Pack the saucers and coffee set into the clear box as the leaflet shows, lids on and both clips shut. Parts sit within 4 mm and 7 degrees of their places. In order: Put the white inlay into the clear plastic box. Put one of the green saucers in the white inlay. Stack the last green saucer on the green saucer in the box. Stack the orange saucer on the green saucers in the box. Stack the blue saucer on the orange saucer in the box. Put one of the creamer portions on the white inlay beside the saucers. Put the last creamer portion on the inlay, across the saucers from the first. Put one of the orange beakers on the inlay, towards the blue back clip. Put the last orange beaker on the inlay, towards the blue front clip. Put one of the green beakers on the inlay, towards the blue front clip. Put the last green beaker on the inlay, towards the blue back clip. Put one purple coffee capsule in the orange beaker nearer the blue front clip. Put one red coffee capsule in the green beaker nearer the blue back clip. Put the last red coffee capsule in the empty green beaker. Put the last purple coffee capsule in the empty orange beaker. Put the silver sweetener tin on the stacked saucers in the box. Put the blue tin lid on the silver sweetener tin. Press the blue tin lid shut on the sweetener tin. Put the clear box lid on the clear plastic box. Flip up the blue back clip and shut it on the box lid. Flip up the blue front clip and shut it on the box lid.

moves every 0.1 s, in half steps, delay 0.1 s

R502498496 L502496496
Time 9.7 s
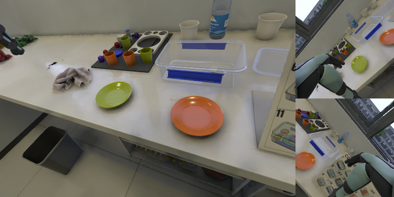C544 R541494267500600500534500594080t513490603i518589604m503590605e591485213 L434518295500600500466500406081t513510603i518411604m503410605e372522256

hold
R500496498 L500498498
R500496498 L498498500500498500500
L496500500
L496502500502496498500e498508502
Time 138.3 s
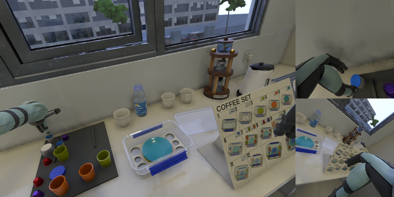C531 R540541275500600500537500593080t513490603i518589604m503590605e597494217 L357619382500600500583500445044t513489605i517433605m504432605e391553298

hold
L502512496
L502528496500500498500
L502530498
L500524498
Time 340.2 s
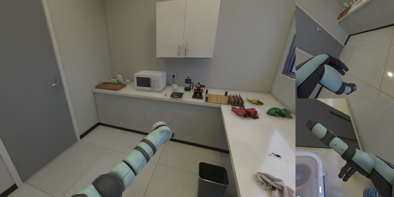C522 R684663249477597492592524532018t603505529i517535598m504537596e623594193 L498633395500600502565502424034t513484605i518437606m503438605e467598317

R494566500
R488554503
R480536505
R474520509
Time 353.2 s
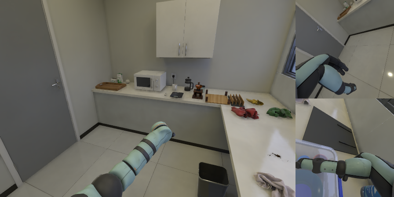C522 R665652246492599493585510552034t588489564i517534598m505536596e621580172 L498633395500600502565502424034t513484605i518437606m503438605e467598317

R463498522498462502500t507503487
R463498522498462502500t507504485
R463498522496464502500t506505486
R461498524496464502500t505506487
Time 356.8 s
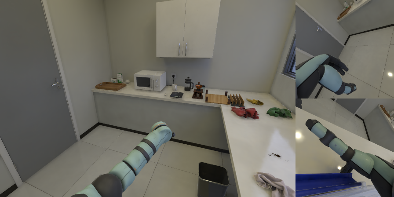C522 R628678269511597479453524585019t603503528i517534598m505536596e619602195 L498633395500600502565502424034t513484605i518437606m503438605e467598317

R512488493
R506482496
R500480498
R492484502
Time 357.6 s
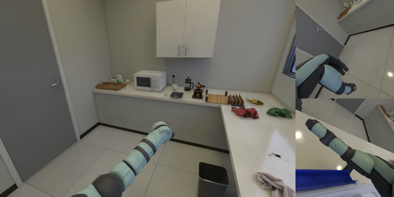C522 R627674270512597479453524585018t603503528i517532596m505537596e620599195 L498633395500600502565502424034t513484605i518437606m503438605e467598317

R484490505i500504502
R490496502i501503501
R496504500i500502501m499498499
R506504496i500501501
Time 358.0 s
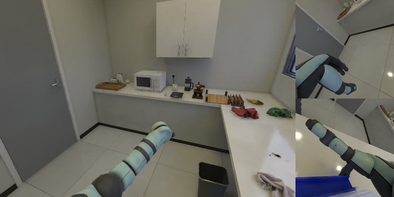C522 R625674271512597479453524585020t603503528i517535597m505537596e620600195 L498633395500600502565502424034t513484605i518437606m503438605e467598317

R512500491m500499499
R510488494
R502478498m500501500e502496496
R494472500
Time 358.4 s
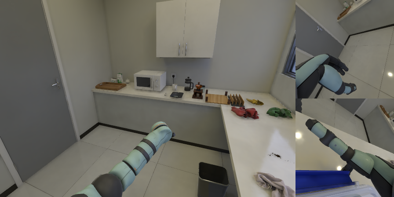C522 R627672270511597479453524585019t603503528i517535598m504536595e621599194 L498633395500600502565502424034t513484605i518437606m503438605e467598317

R490470500
R492470502i500497498
R496472500
R500474498i500499499m500498500
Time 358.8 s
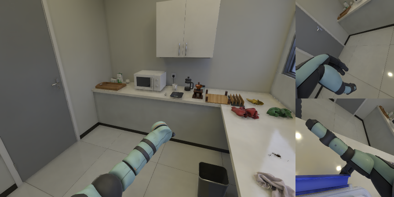C522 R626667270512597479453524585019t603503528i517534597m504537596e622596193 L498632395500600502565502424034t513484605i518437606m503438605e467598317

R504476496i500501500
R502484498i500501501m500496499
R500492498m500497498
Rm500497497
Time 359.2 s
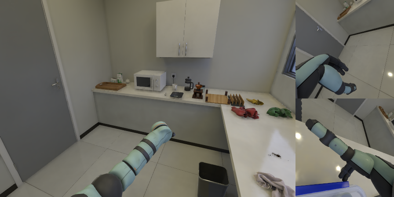C522 R627664270512597479453524585019t603503528i517535597m504535597e623594192 L498632395500600502565502424034t513484605i518437606m503438605e467598317

Rm501498496
R498492498t497495514i501515506m499508506
R498476496t483488540i501530508m499514510
R500460490502500500500t462487558
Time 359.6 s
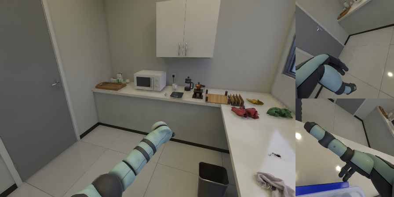C522 R627662270512597479453524585034t599498544i518548603m503542601e623592192 L498632395500600502565502424034t513484605i518437606m503438605e467598317

R501462468510500506500t438496558
R502470448518500509500t424509539
R504478448520500509500t444512519
R502486458514500507500t470513505
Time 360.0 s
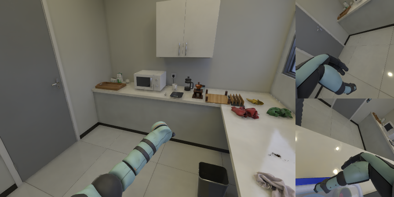C522 R628656262506599489452512587047t522497604i518564605m503549606e623586180 L498632395500600502565502424034t513484605i518437606m503438605e467598317

R501494478506500504500t491512500
R500498494t498510500
Rt499503500m500504500
Rt500506500m500515500
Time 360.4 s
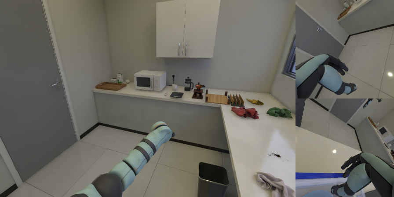C522 R629655259504600492452509587036t513509605i518564605m503550606e622585177 L498633395500600502565502424034t513484605i518437606m503438605e467598317

Rt500505500
hold
hold
hold
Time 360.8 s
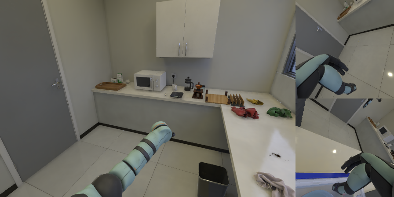C522 R629655259504600492452509587038t513513605i518564605m503564606e622585177 L498632395500600502565502424034t513484605i518437606m503438605e467598317

hold
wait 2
R496508498502500500500
R496520498
R498522500
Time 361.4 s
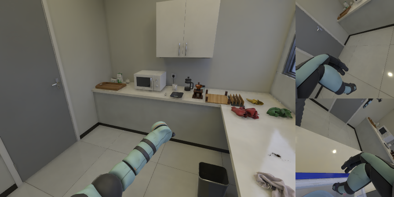C522 R628657259504600493452508587038t513514605i518564605m503563605e621587177 L498632395500600502565502424034t513484605i518437606m503438605e467598317

R498526498m500502501
R500524496498502500500
Rm500506504
hold
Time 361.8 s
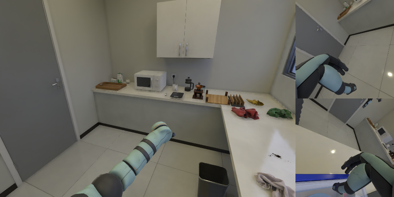C522 R629659260504600495452507588036t513514605i518564605m504561601e622589178 L499633395500600502565501424034t513484605i518437606m503438605e468598317

Rm500506505
Rm499506506
Rt500503500i500497500m499504505
Rt500509500i500492500m498493501
